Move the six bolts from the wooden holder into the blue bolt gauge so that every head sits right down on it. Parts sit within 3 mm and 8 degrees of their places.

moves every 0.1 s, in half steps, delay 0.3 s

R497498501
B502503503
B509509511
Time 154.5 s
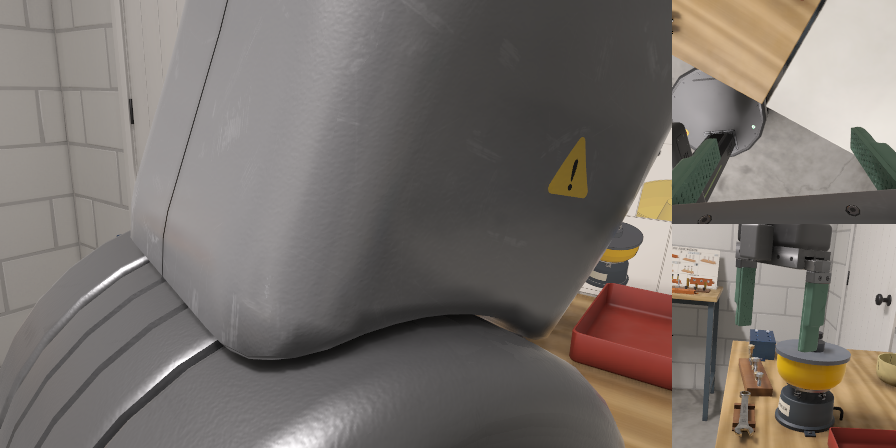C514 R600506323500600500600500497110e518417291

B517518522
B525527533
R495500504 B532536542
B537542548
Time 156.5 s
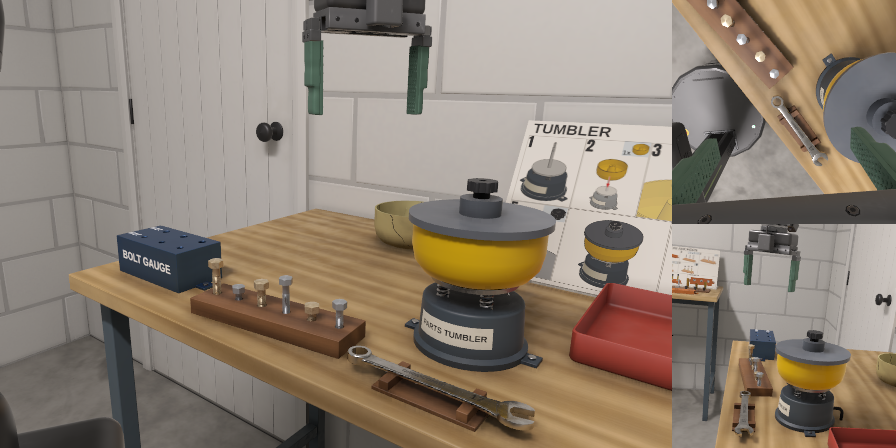C514 R508506399500600500592500538110e447418336

R481500517498508499500
R460502537496516500500
R442504557495522501500
R431504569495526501500
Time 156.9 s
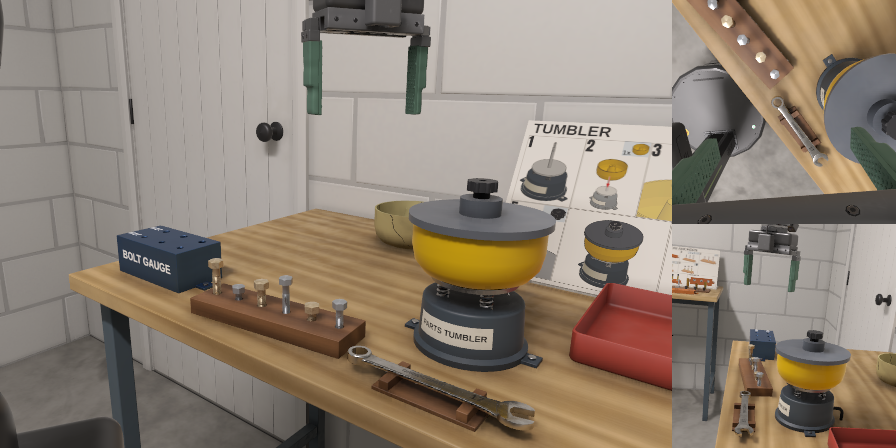C514 R507506400500600499593500536110e447418336

R425504574493530500500
R423504573493532500500
R425506574495530501500
R425506574494530503500
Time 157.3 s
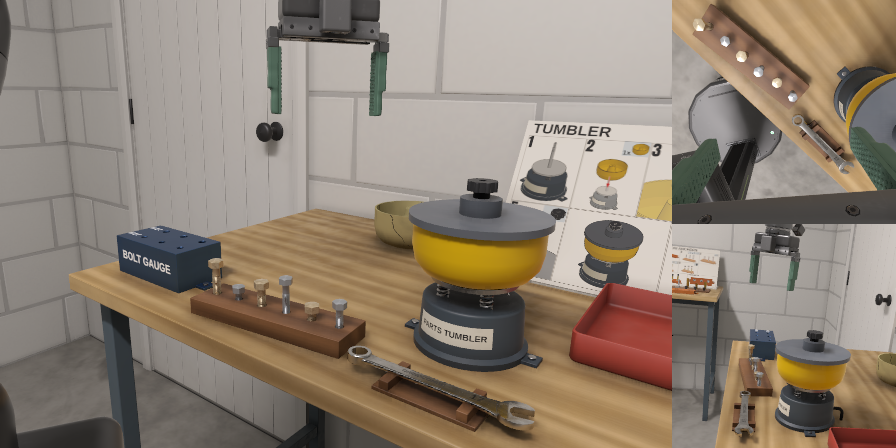C514 R493507414499600494598502518110e445419344

R422504575492532502500
R422504575493532500500
R423504573495530501500
R425504574495530501500
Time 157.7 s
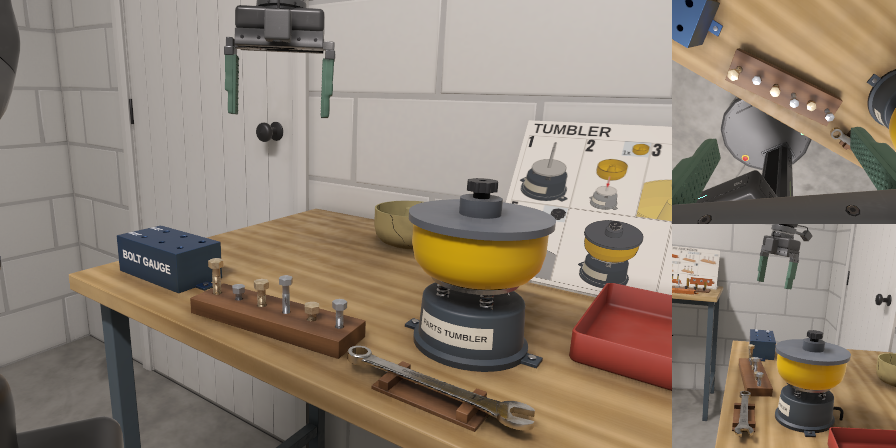C514 R477508431496599489600503494110e443423356

R425504574495530501500
R423504573494530503500
R423504573494532503500
R423504573493532500500
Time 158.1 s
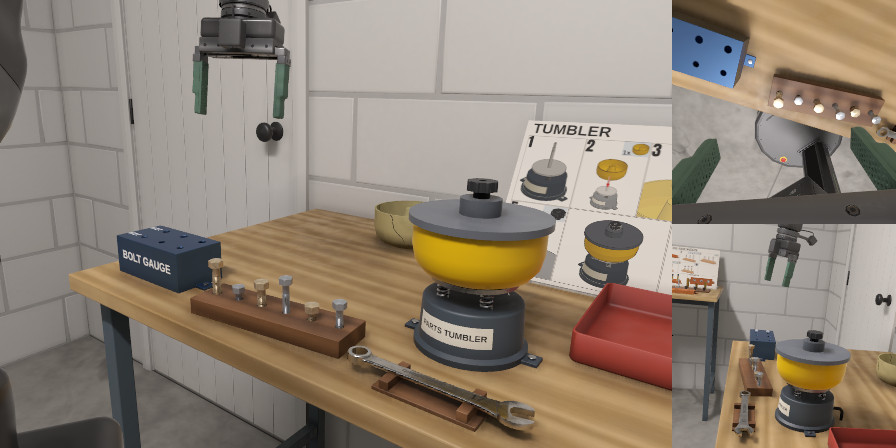C514 R460509447493599485596502471110e439430369

R427504571493530500500
R433504565495526501500
R449502549496520502500
R463500532499514502500
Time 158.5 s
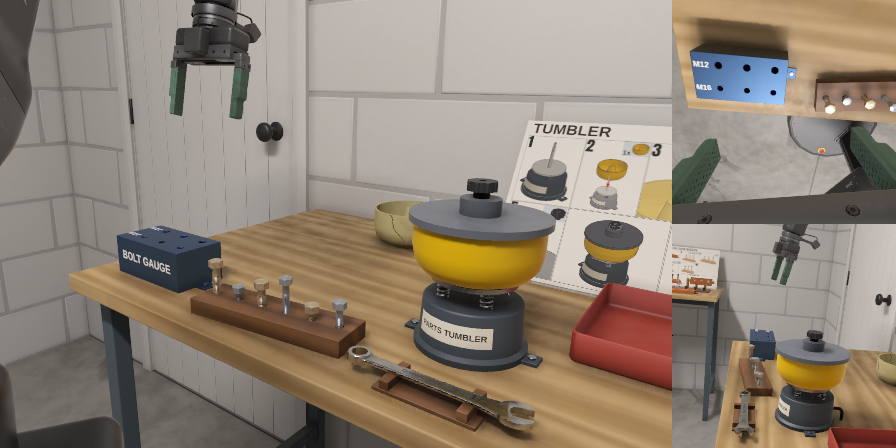C514 R444511464489598481587500450110e434440384

R482500515500508500500
hold
R499498497
hold
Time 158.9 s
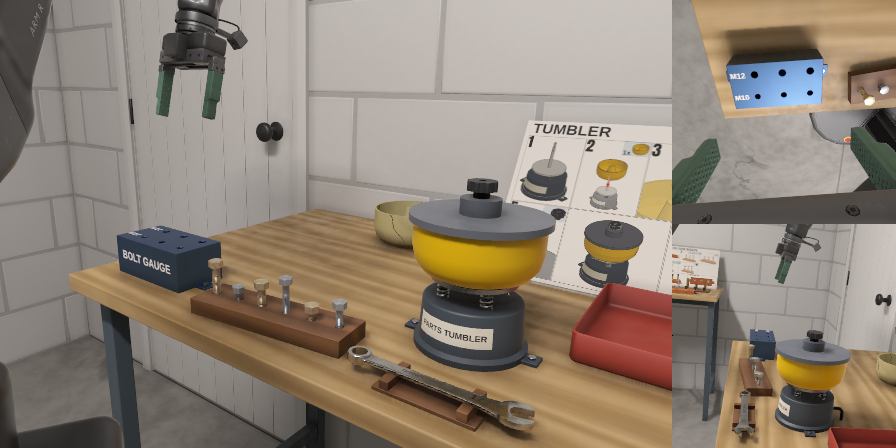C514 R436511472486597481580500440110e431446391

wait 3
R499498495
hold
hold
R499498497
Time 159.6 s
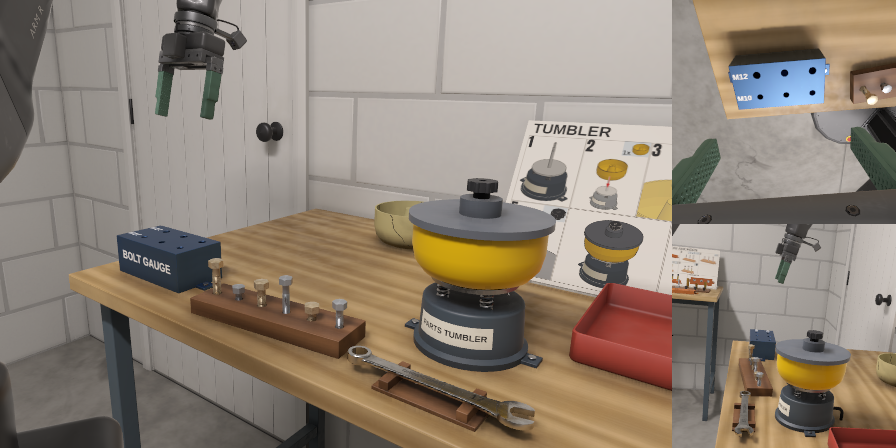C514 R436511472486597481580500440110e431446391

hold
R504508489502498501460
R512524470504494498460
R523540451507492495460
R529552438510488494460
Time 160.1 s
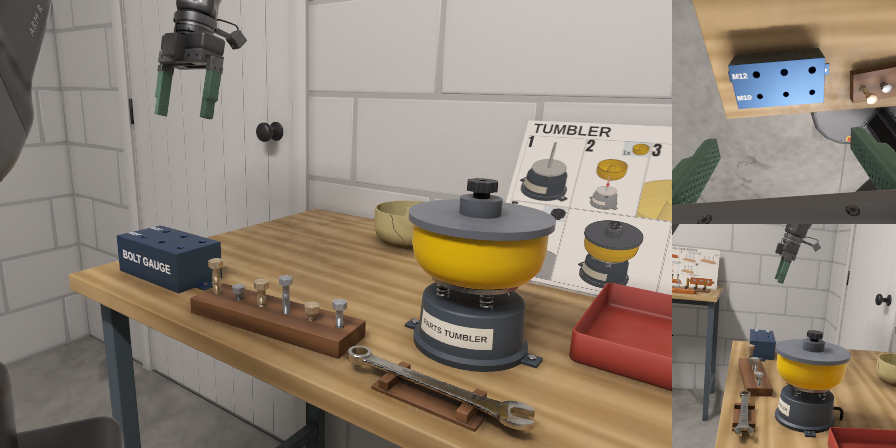C514 R436511472486597481580500440110e431445390

R533560431510486494460
R533564431511486493461
R534564432511486493500
R534562429511486493500
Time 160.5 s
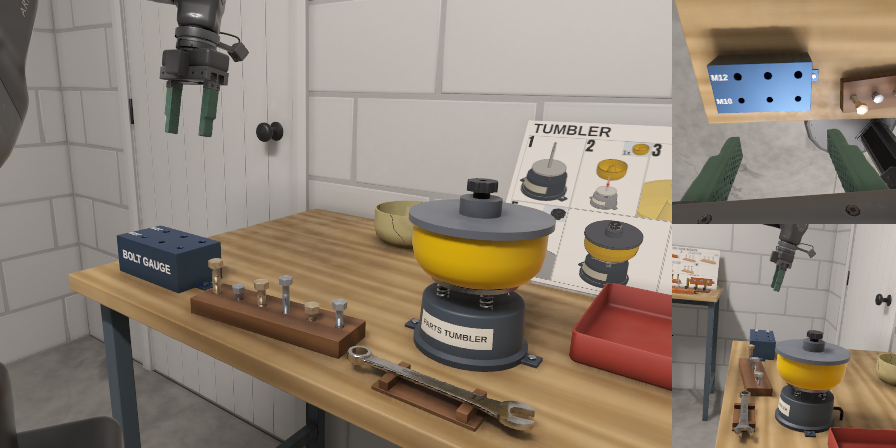C514 R441521461490598486585501447066e433437380

R534562429513488494500
R533562431513488494500
R531562435508488493500
R529562438505492496500
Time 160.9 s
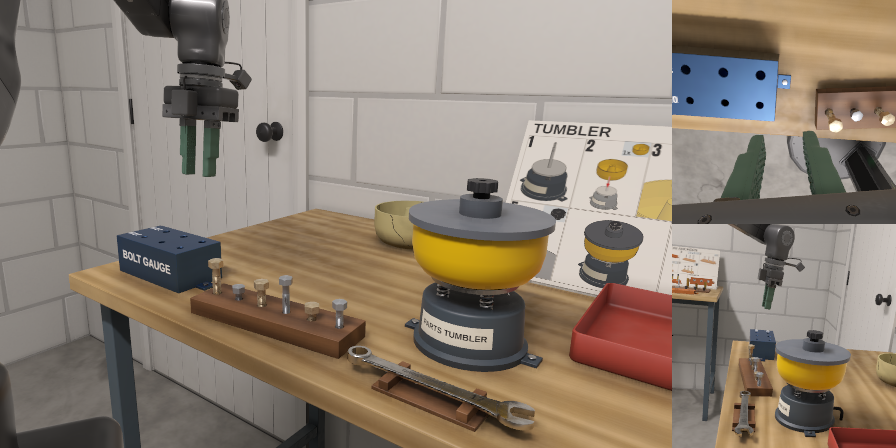C514 R449536447496600493590501456031e434430371

R524554449504496498500
R514542467
R506526482
hold
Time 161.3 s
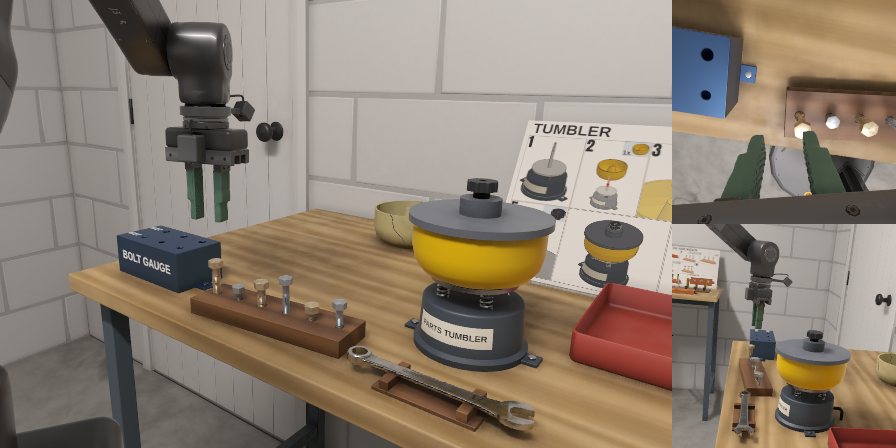C514 R455550433499600499593500462031e436429368

hold
R499498497
hold
R499510497
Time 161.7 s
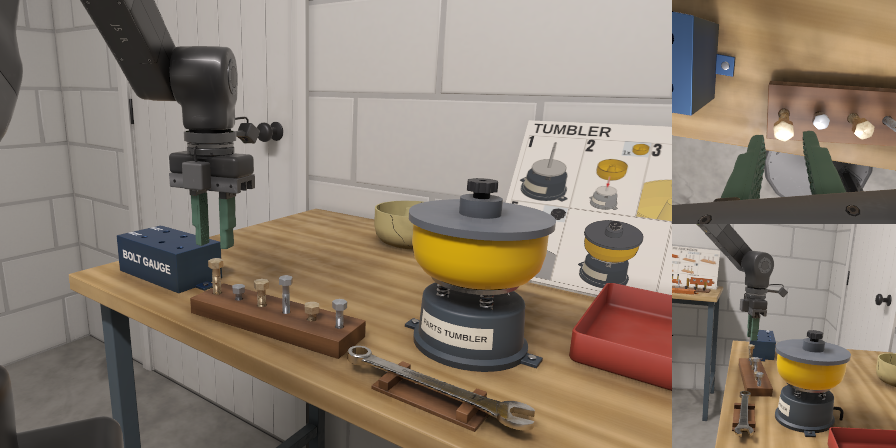C514 R457554430500600500593500463031e437429369

R498530499
R498538499
R498530499
R499516497
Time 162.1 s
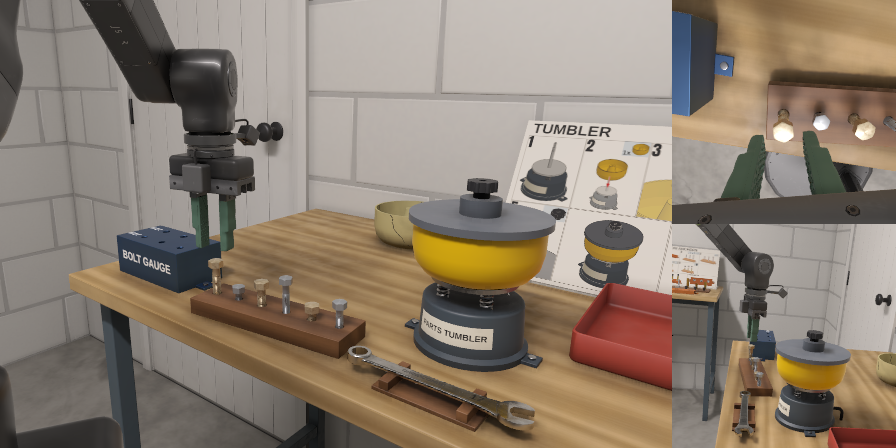C514 R457558430500600500593500463031e437431371

R501506498
hold
hold
R499498497501498498469
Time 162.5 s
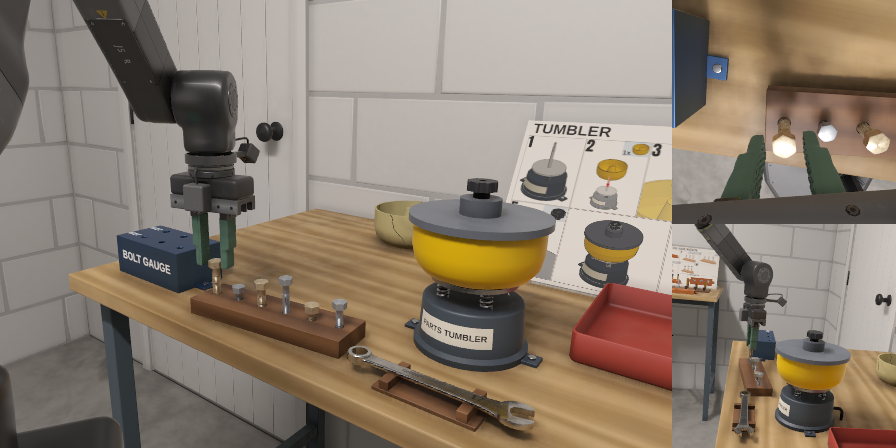C514 R457562430500600500593500463031e437433374

hold
R499498497500500500500
hold
hold
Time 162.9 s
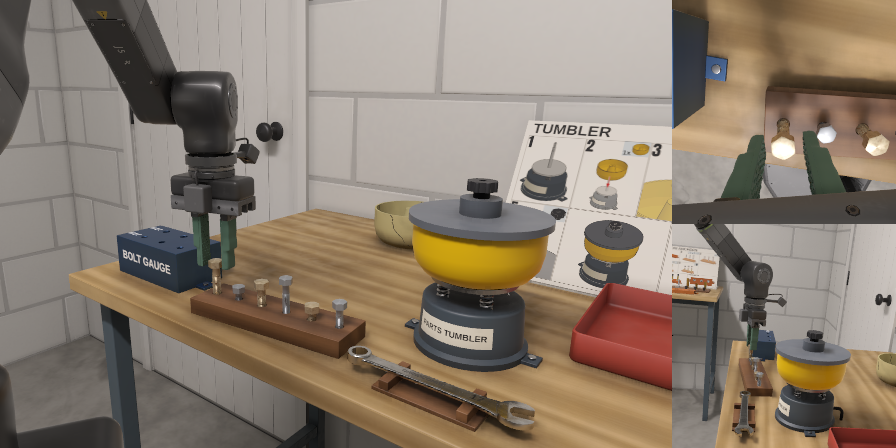C514 R457562430500600500593500463031e437432374

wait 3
R498474499
R498448499
R494424503502504501500
R488414514500506500500
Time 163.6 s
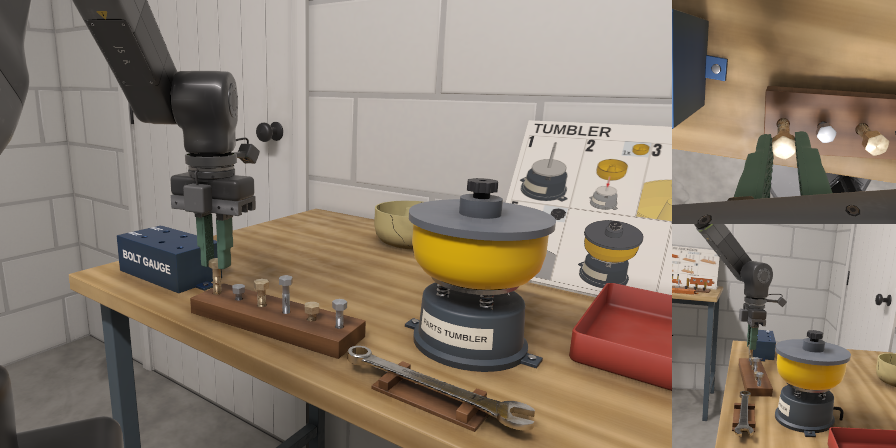C514 R457562430500600500593500463018e437432373

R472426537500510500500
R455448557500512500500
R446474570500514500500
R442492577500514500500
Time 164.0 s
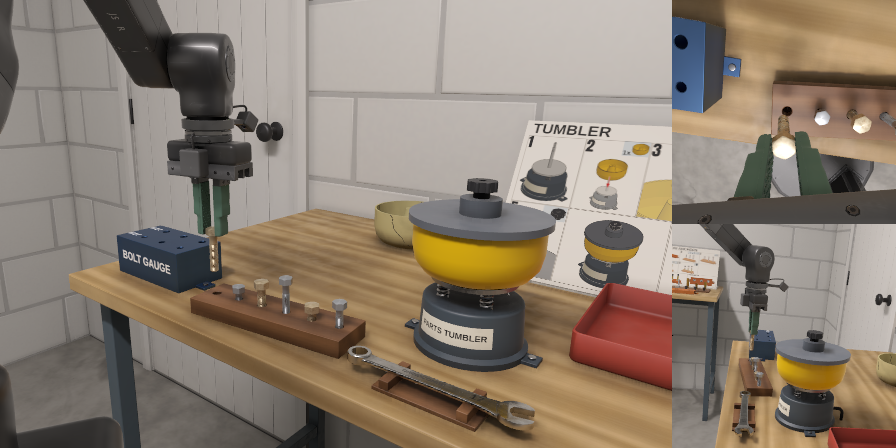C514 R455546433500600500592500460018e435427365

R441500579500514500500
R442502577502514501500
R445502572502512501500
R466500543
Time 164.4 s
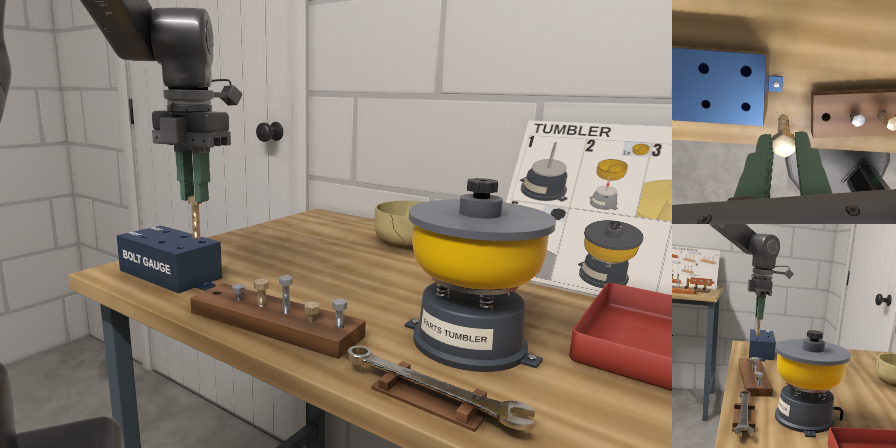C514 R443541449500600499587499451000e430432374

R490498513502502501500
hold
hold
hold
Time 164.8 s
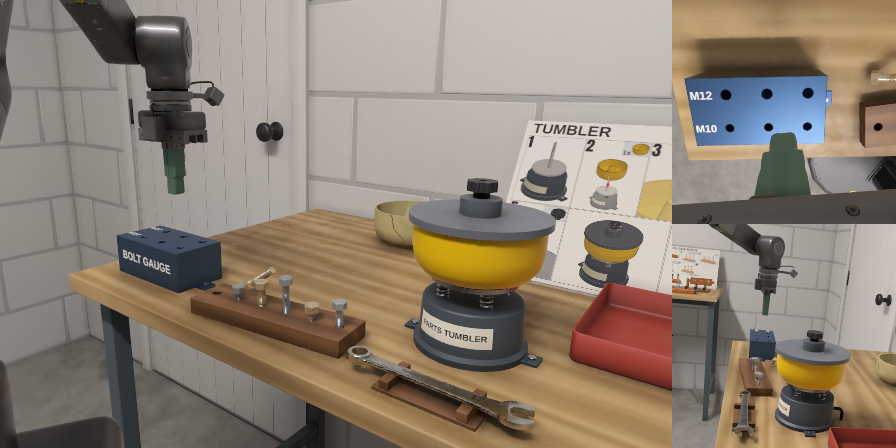C514 R434542461500600500583500445000e426437381

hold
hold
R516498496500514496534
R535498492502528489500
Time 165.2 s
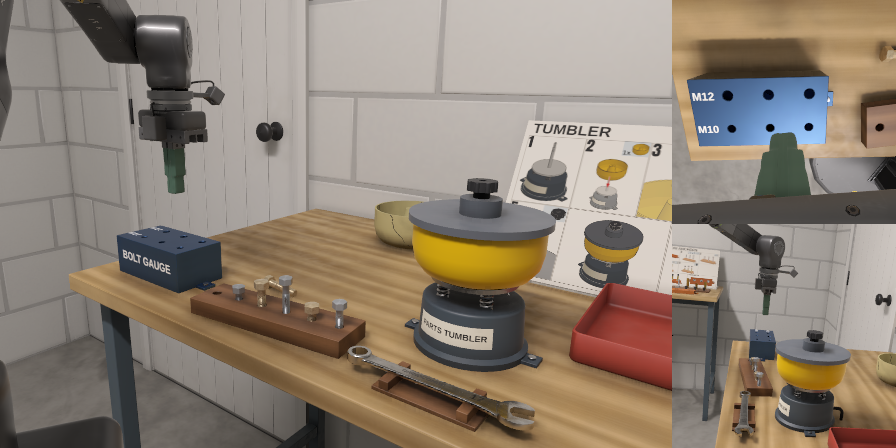C514 R434541461500600500583500445000e427437380

R544498491503534488500
R543498490503534488500
R543498490503534488500
R543498490503534488500
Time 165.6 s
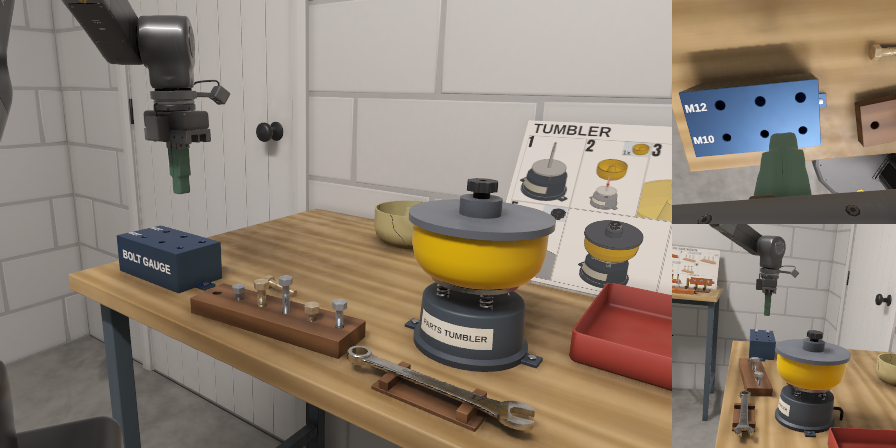C514 R439541460505600500575497434019e428437380

R543498490501534487500
R543498490501534487500
R543498490503534488500
R541500489503534488500
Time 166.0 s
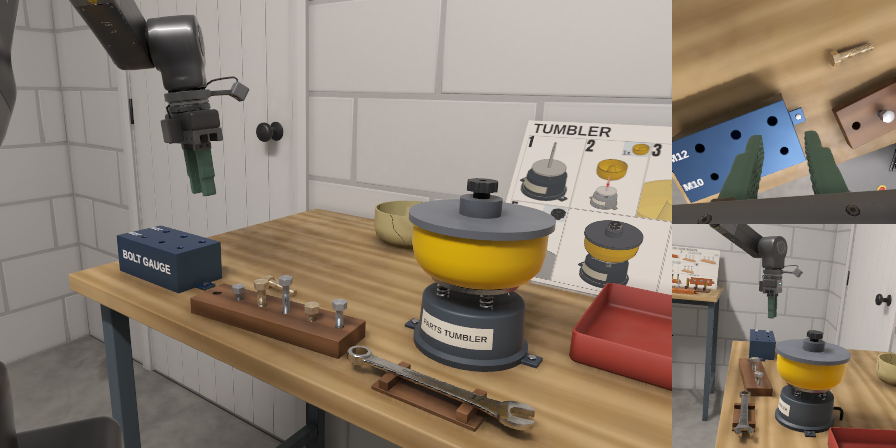C514 R449541459513599500555492417034e430437380

R541504489503532488500
R538510490503532488500
R538514490503534488500
R536518490501534487500
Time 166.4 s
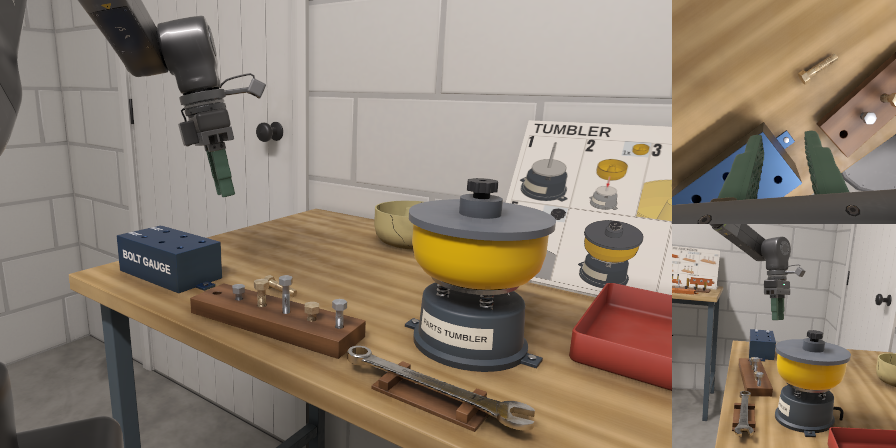C514 R458541457522597496531489406034e432437381

R531524490500534488500
R524528491502534489500
R521530491503532488500
R517534491503532488500
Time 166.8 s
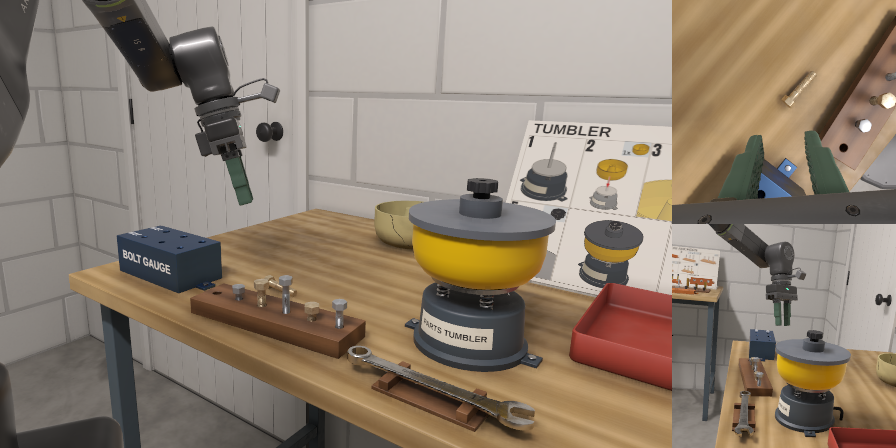C514 R466545455529595491506488401034e434441385

R513536494503534488500
R508536493503534488500
R504538493503534488500
R501538494501534487500
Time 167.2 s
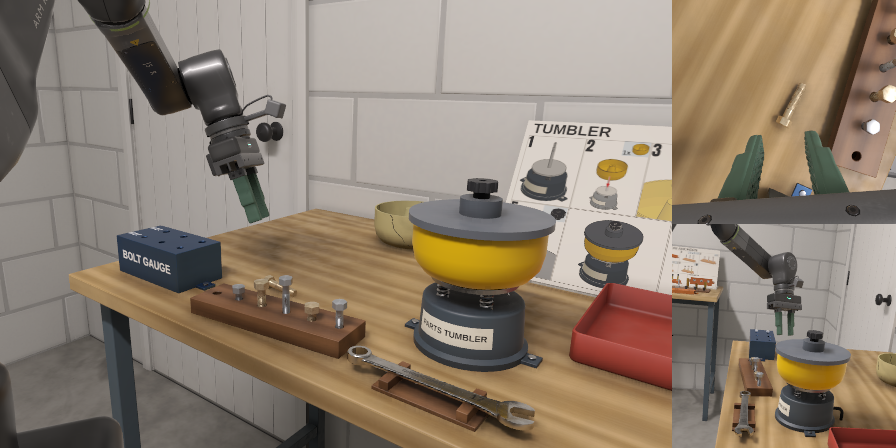C514 R470553454534593484480490403034e434446391

R500538496501532487500
R500536496503532488500
R500534493502532489500
R500530496502528492500
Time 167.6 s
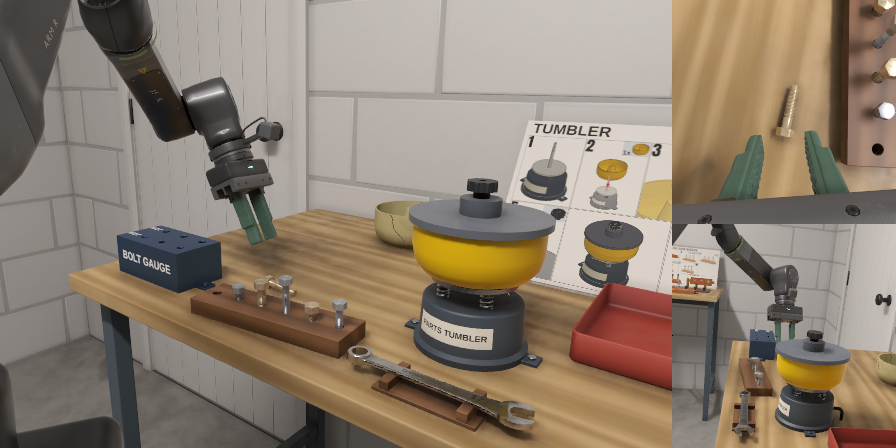C514 R472561453538589475455495411034e434453398

R499518497501516494500
hold
hold
hold
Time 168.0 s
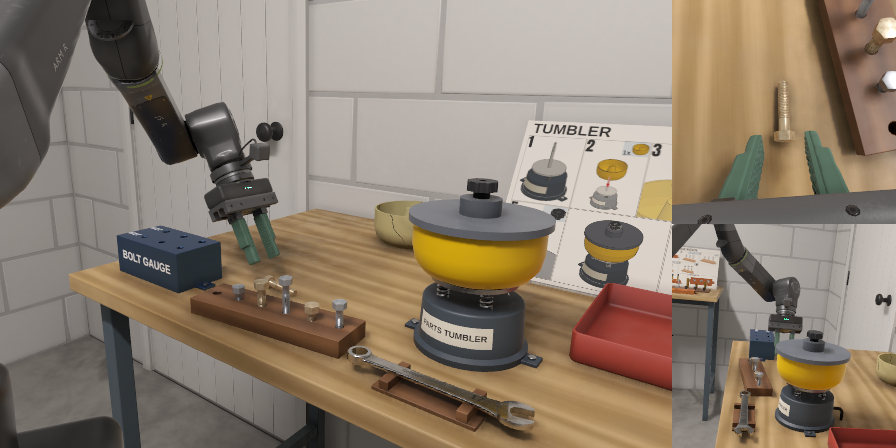C514 R472569453538587468436500423034e434459402

R504516493
R508534491
R508540491
R504532493
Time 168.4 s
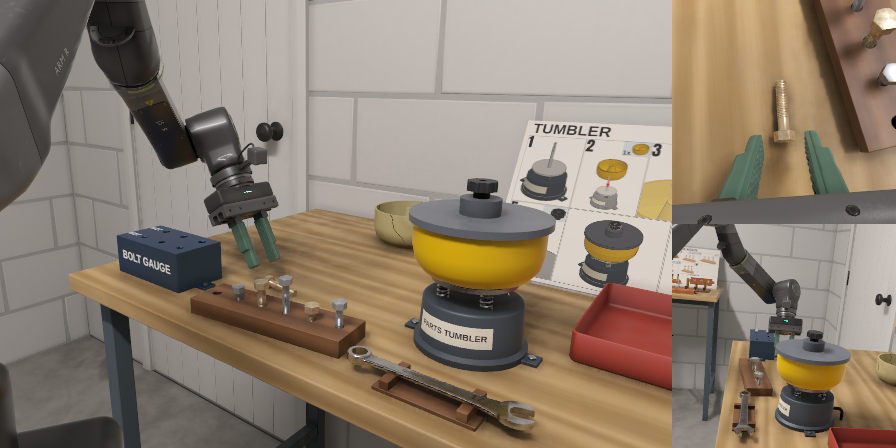C514 R472569453539586468436500423034e434460403

R500518496
R499504497
hold
R499498497502502501466
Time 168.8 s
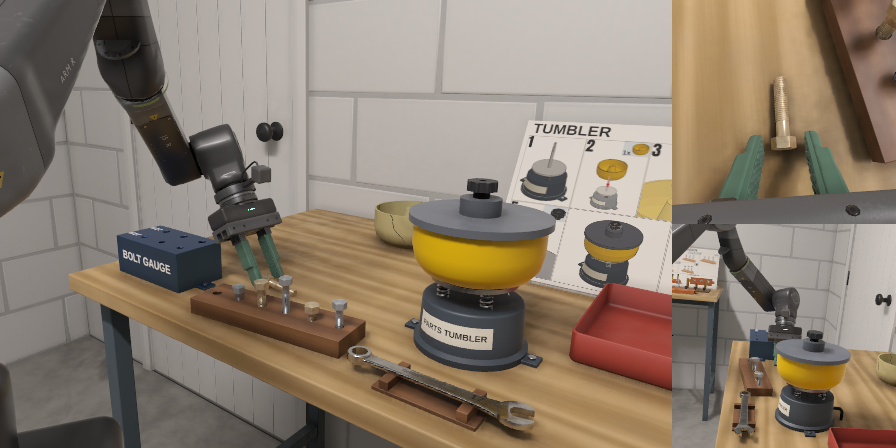C514 R473577451539586468436500423034e435463405

hold
R498498499500500500500
R498498499
hold
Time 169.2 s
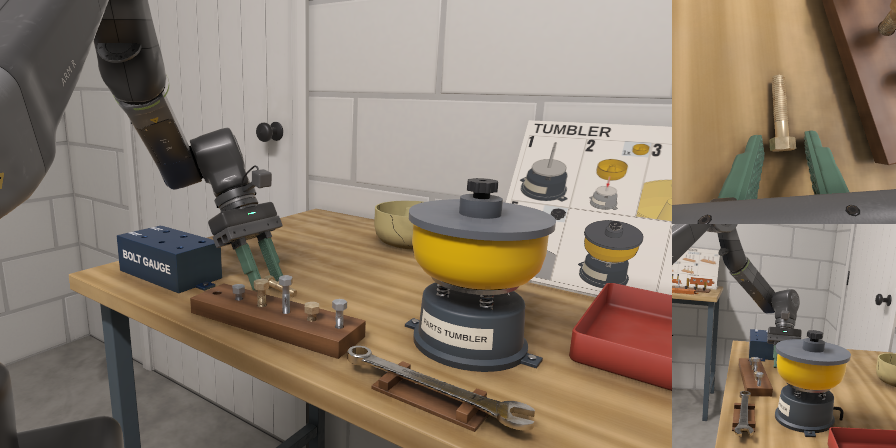C514 R473577451538587468435500424034e435463405

hold
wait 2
R498476499502492513500
R496456500504486525500
R493444500505482531500
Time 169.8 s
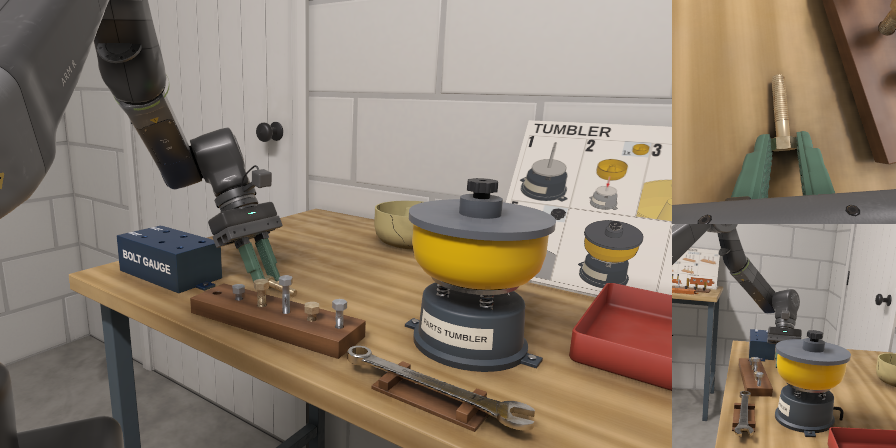C514 R473577451538587468436500423021e435463405

R493444500504482533500
R490442501504482533500
R490444501506482534500
R487444502506482534500
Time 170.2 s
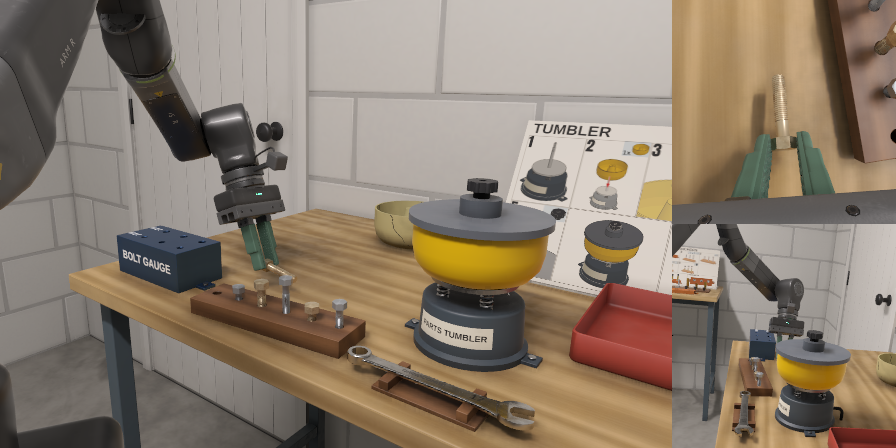C514 R472567452523594474447490416021e439454398

R484444504504482533500
R477446508504482533500
R471450511504482533500
R463454516504482533500
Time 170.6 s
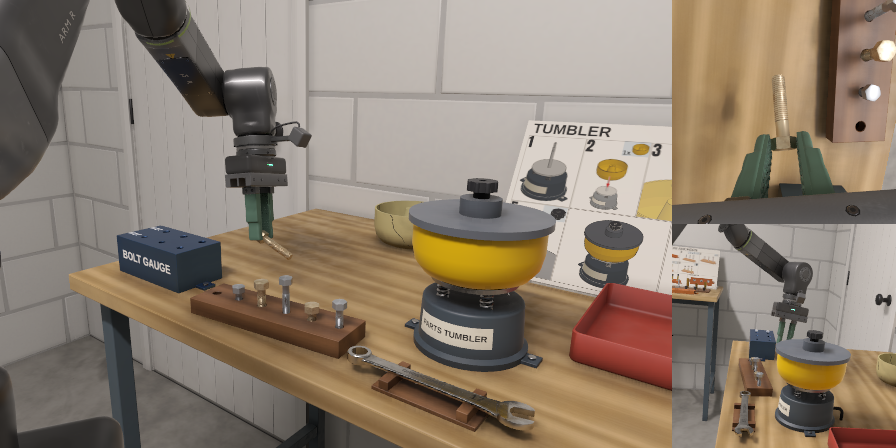C514 R469555453502598480462482409021e443447391

R457460519504482533500
R450470522504482533500
R448480523504482533500
R445488524505482531500
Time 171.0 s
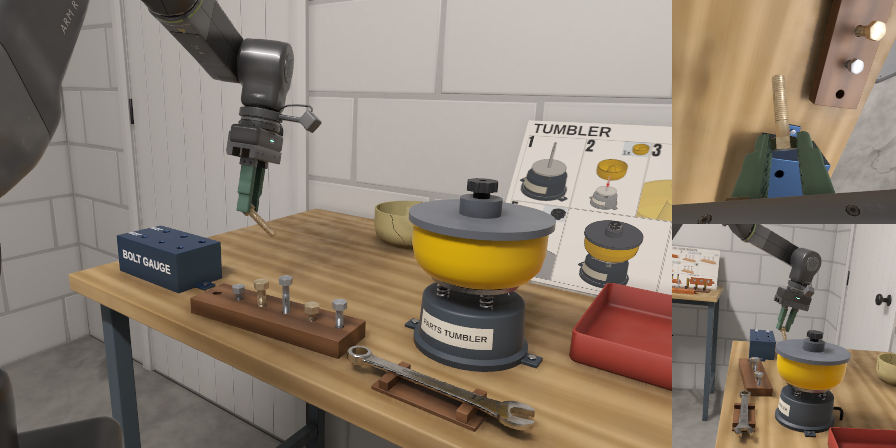C514 R462546456481596482480478404021e445445390

R444492525507482532500
R444494525506482534500
R447494525504482533500
R445494524504482533500
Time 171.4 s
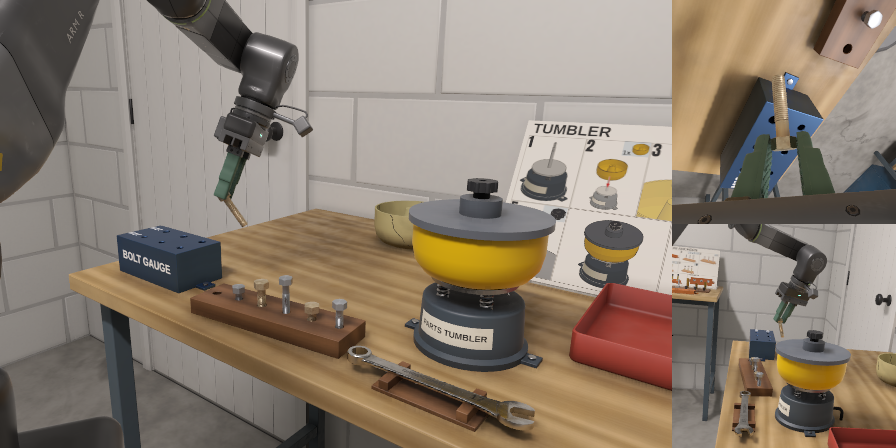C514 R450543462461590481499479402021e445449393

R445494524506482534500
R445496524506482534500
R445496524504482533500
R445496524504482533500
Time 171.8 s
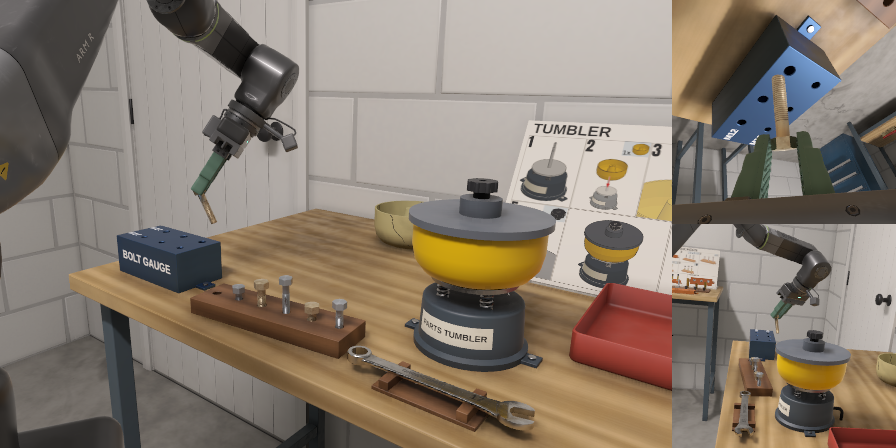C514 R438542468443579478517485403021e446457400

R449498521504484533500
R461508517504486530500
R473514510504488525500
R486510504503492515500
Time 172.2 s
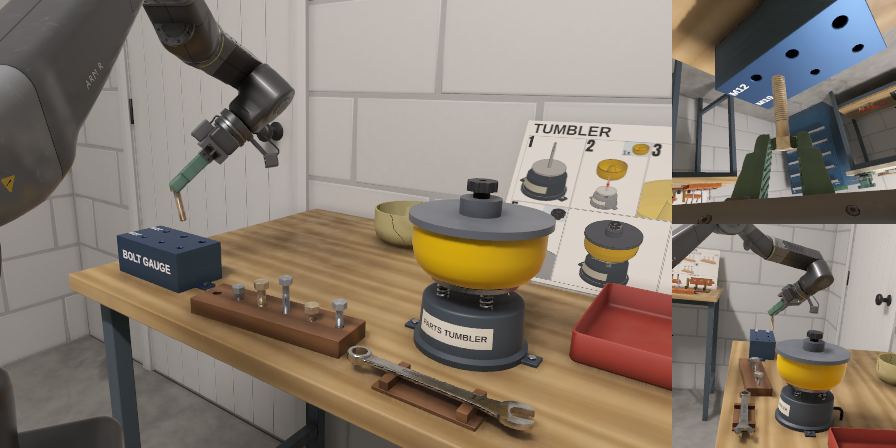C514 R427542473429564471533494406021e446467407

hold
hold
R498506496
R495516497
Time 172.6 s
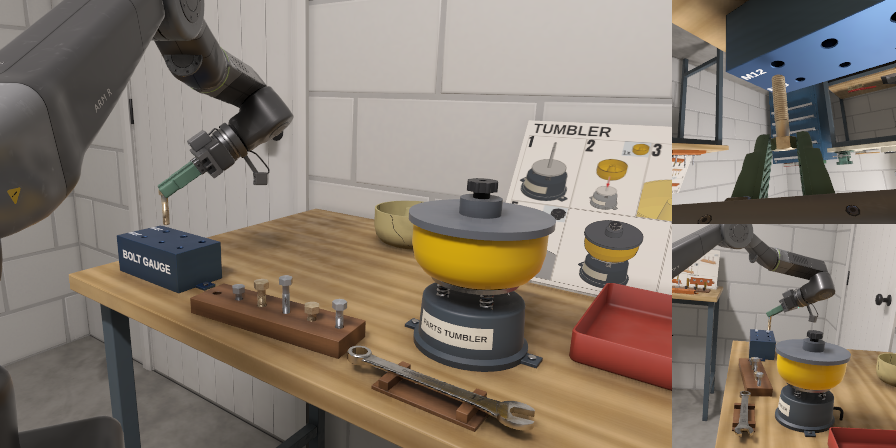C514 R423544475423555467539500408021e446474410

R495518497
R498516499
R501522498
R499534497
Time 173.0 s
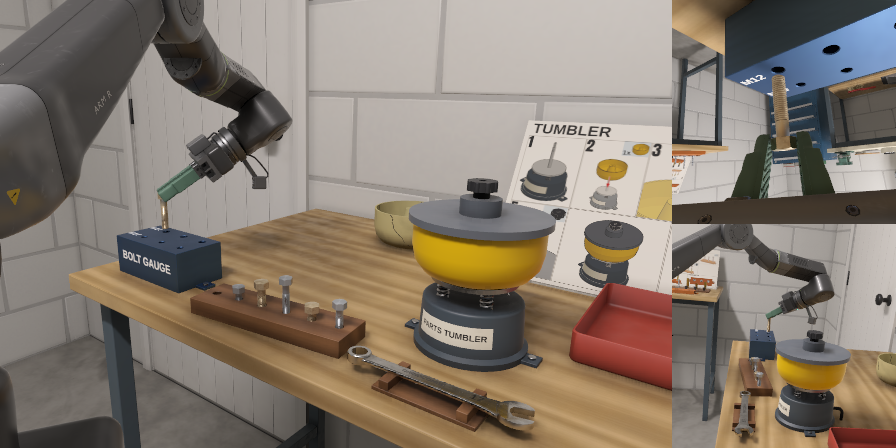C514 R423547475424556467539500408021e446475411

R498544499
R498546499
R498536499
R499522497
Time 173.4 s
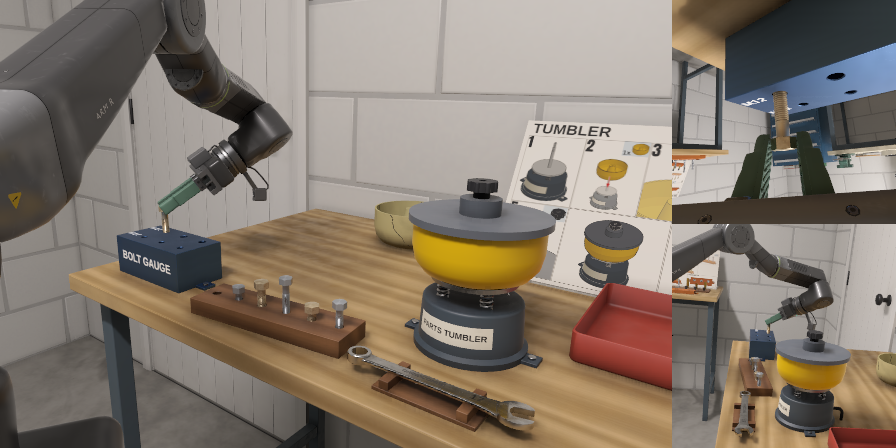C514 R423554475424556467539500408021e446479413

R498508496
hold
hold
R498498499500500500510
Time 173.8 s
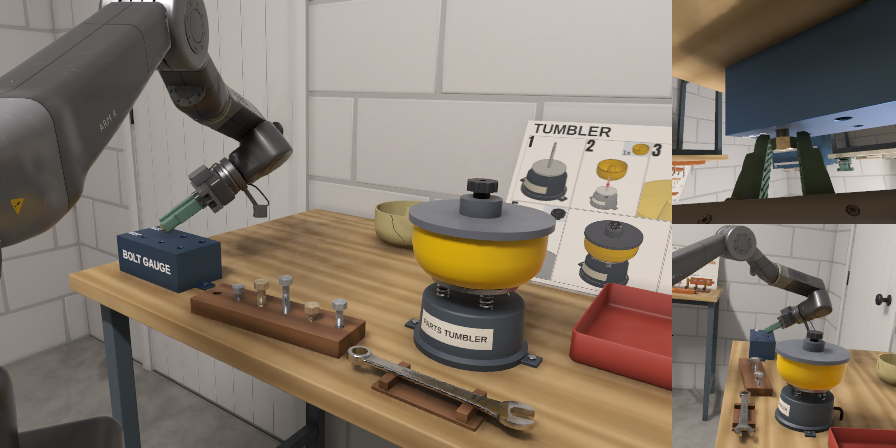C514 R423560475424556468539500408021e446482414

hold
hold
hold
hold
hold
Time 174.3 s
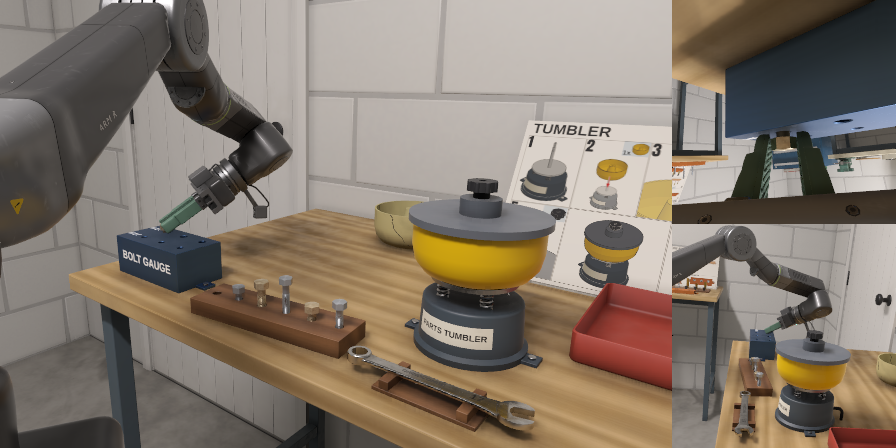C514 R423560475424556467539500408026e446482414

R500494496503498499500
R505476491507492495500
R512458484513484489500
R530460464518480485500
R546476448521476484500
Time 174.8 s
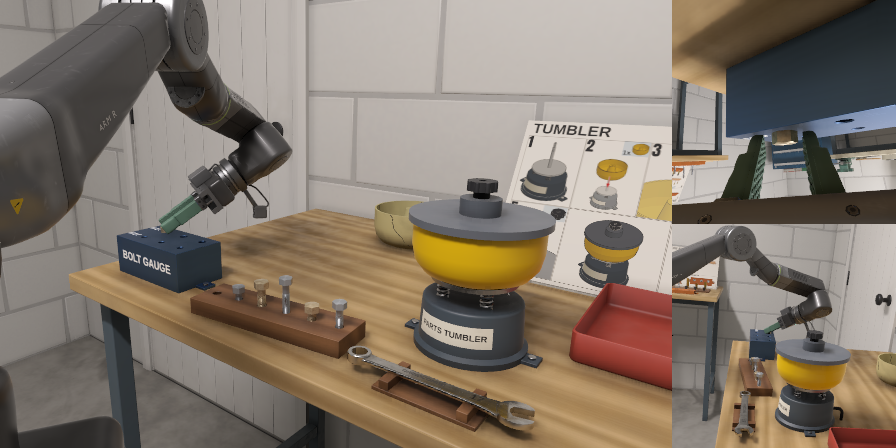C514 R423559475424556467540501408031e446480414

R556490438521474484500
R556498438521474484500
R557500436522476482500
R557500436522476482500
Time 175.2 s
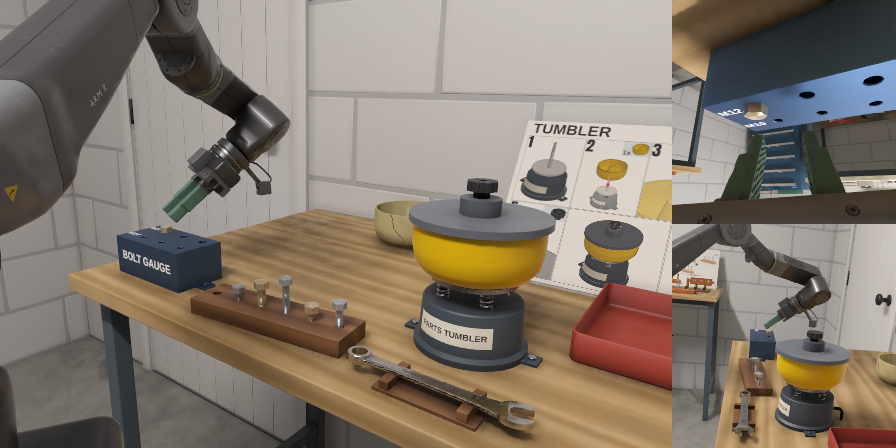C514 R431553467436568465554508416031e445467407

R556502438520474481500
R557502441520474481500
R557502441522476482500
R558500439521476484500
